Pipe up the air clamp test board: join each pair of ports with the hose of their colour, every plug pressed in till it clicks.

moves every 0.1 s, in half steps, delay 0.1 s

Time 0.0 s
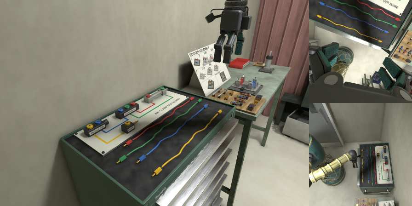C527 R559545413500600500558500582112e675457411

hold
B505500500
B517500500
B530500500
R491506506 B535500500
B530500500
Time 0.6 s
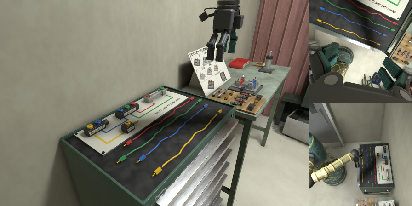C527 R549546419500600500557500582112e667457417

B517500500
hold
hold
R502496494
hold
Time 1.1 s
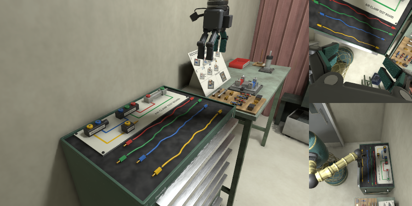C527 R547545421499600500557500582112e663457420

hold
hold
hold
hold
hold
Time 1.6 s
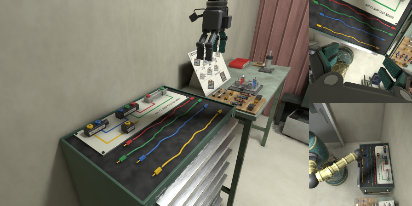C527 R547545421500600500557500582112e663457420

R498504523500488490490
R498508548502476480481
R492522569505464469500
R488538581507454460480e405518508
R489548586507450456500e395524508
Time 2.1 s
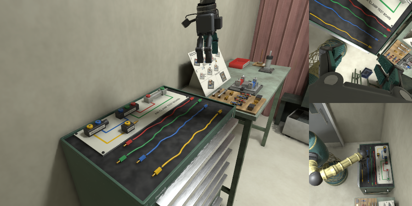C527 R545550435520598505534488593083e649459421

R490554585507450456490e394526502
R490558582507448456500e395530498
R488562578507448456491e399534496
R486566577509448457500e402538496
R486570574508450459491e408542495
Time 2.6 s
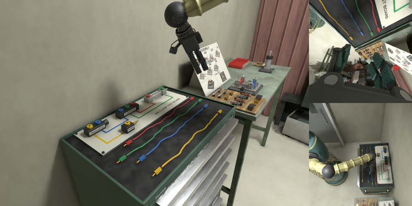C527 R542566457550583527481480596064e622468421

R487578572508448459500e409546493
R485582568509448457500e411552493
R484590563509448457500e416558493
R484596560508448459500e421560492
R489590546506456465500e434554492
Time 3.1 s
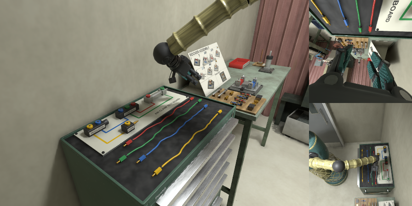C527 R539589475558558556434493575054e599483420

R492578531504466474500e450548494
R495558516505480486500e470536498
R498540506
R499520502
hold
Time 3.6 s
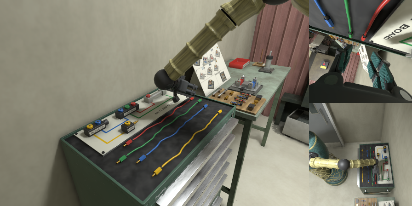C527 R538603480556549567423500564054e591492419

hold
hold
hold
R508508499504500508467
R518516499509498514500
R523524502514498518500
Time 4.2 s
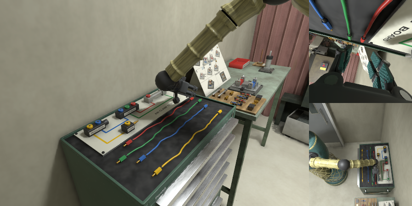C527 R539605480552550569423494563042e592491420

R520530507516500519500e515506513
R513532512511500513500
R507530515
R505522511
R502512504
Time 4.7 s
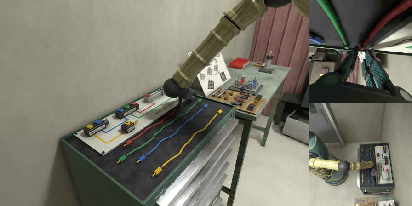C527 R543613483548549573424482562021e593495422

R503504500498500499500
R505500496
R505500496495500496500
R501500498491500491500
R497504500487500483500
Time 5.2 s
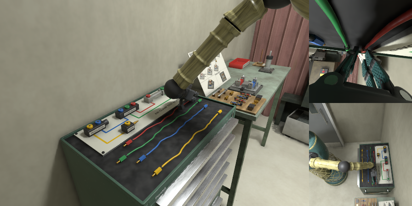C527 R544614482549550571423487563021e593495423

R494508501484500478500e487524501
R496508499486500485500
hold
hold
R501504498500500500490
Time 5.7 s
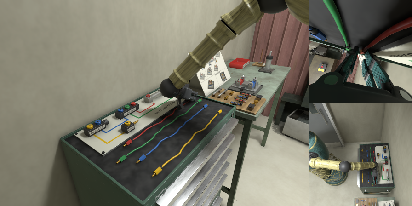C527 R543615483555551567422500563021e592498423

R501504498500500500490
R500504500500500500492
R500504500500500500493
R500504500500500500493
R500504500499500502493
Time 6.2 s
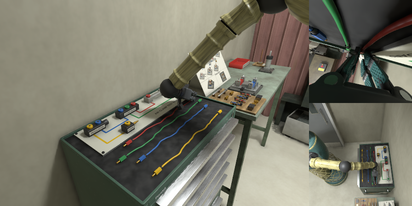C527 R543615483555550567422501563013e591498422

R498500499
R493478493498504506500
R483450485499510514500
R474426481498522530500e540456507
R469420482496532546500e558456515
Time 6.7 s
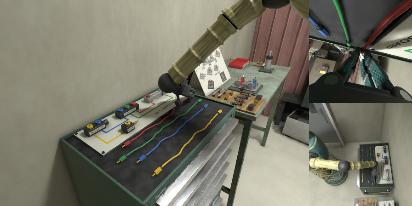C527 R539606480553557562428493569013e595492422

R465430490494538552500e565466520
R466446495493538554500
R467458498494538555500
R470462498494538555500
R468468496494538555500e564494524
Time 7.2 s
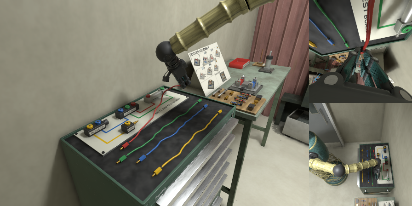C527 R530591479536583542466470589013e612485428

R467476498494538555500e564500527
R466484500494540555500e563504526
R464486499494538555500e561504522
R461490496496538556500e558508522
R456494495496538556500
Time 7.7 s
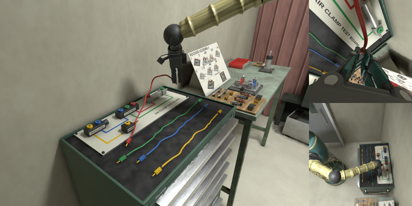C527 R521586478503595531516469594013e627486434

R451500496493538557500
R444506496493538557500
R429510495496538556500
R418514490496536554500e489516505
R414516489496526539500e466520500
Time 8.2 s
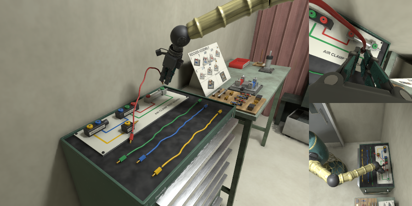C527 R504588477467589531558493581013e631489436

R420516491499514522500e449518492
R436512493500506510500
R456510495
R478504496
R494502498
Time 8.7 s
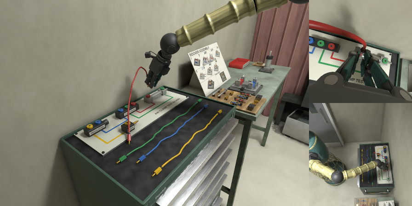C527 R489591476460586533563500577013e620492434

hold
hold
hold
hold
R500498497
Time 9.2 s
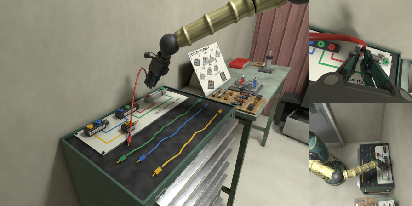C527 R489591476460586533563500577013e620492434

hold
hold
hold
R501522498499500502500
R503544500498500503500
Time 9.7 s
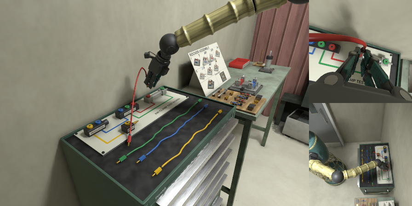C527 R489592476460586532563501577013e620493434

R503550502
R502538501e497522508
R501522498e498516506
R500512497
R498508499
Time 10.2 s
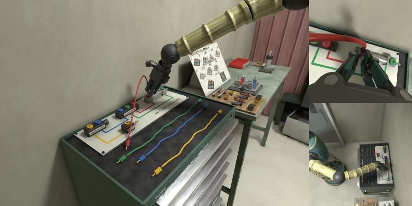C527 R490601476459585532563502577013e618497436

R497512500
R497516500
R501522498
R501522498
hold
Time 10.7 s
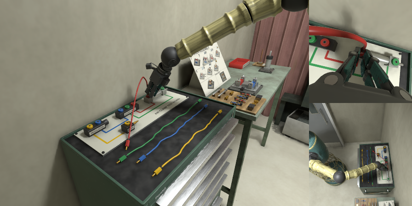C527 R490604476458585532563502577013e617498436

hold
R498508499
R498514499497500498500
R498528499495500496500
R497540500495500494500
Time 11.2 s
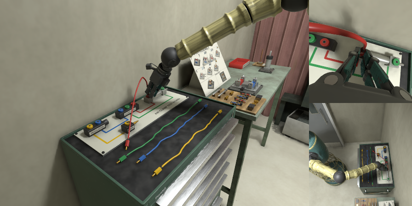C527 R490605476458585532563502577013e617499436

R497546500
R497544500493498493500
R497540500491498491500
R497534500
R498518499496500495500e499514504
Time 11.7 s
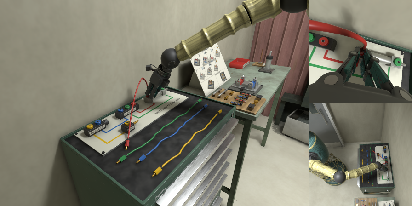C527 R490606476459586531563502578013e616500436

R498506499498500499500
R498498499500500500500
R498494499
hold
hold
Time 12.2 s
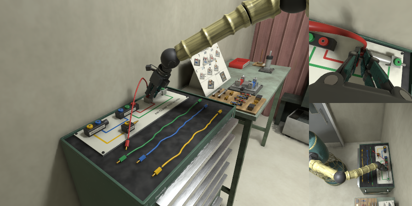C527 R490606476459586531563502577013e617499436

R500498497
hold
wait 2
R501498498500500500512
hold
hold
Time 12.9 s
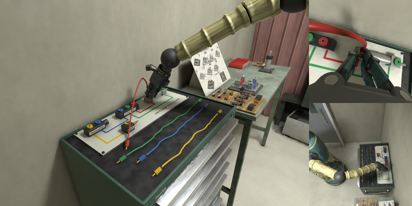C527 R490606476459586531563502577026e617499436

hold
R503496492
R516482475
R525466449496502499500
R523456418481514491500e520466492
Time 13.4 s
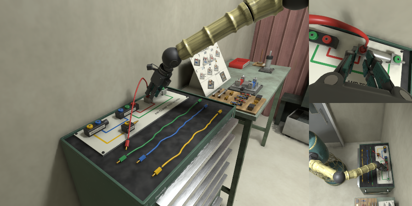C527 R493602471459586531564503577025e620494435

R512454395465524484508
R494460382454530479500
R481466380449534478514e462502487
R473470381448536477500e452514488
R467476385445536477507e443522486
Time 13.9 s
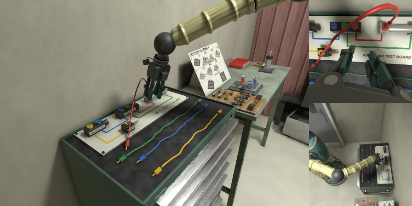C527 R491592441480598503584516552039e615491432

R459482389445536477500e441532487
R455490391445536477506e437544489
R452498396446534478500e438550490
R451506398446536478500e440560491
R447516400446536478500e440570491
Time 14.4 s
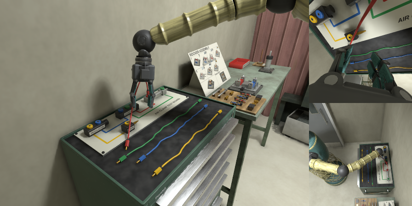C527 R480589413494592460598513514054e599502428

R447528407448534480500e444578492
R452540423457528484500e451574492
R462546440468520489500e463566493
R475540462484512495500e476544495
R485528477e485526497
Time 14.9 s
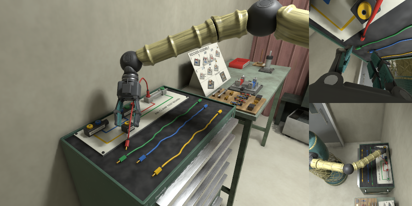C527 R469599396493575434599500490054e587518426

R494514488e491512499
hold
hold
hold
hold
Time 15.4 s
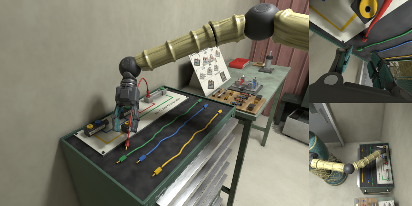C527 R468601394493575434599500490054e586519426

R504510498501496508472
R510522497503490517500
R512532497502488524500
R508538496504488525500
R501540496503492517500
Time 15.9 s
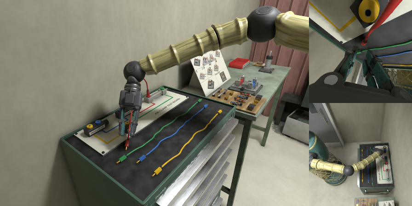C527 R470607394486575435599516498026e591523430

R495536494
R494528495
R495518496
R500508497
hold
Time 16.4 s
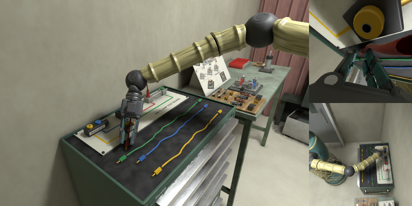C527 R469613393485574435598519499025e590526429

hold
hold
R501502498500500500474
hold
hold
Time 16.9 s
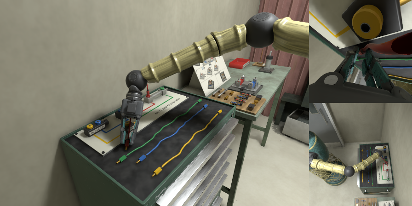C527 R469613393485574435598519499012e590526429

hold
R500484500503498500500e504494501
R501456506508496503500
R504426518521488508500
R512406538542478513500
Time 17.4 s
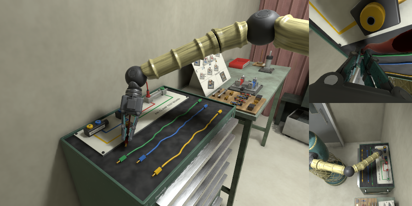C527 R470605395486579440598521504012e592519429

R514408555555470516500e519386481
R517426569561468517500e526396482
R517450579561468517500e527410483
R518462587561468517500
R517474592561468517500
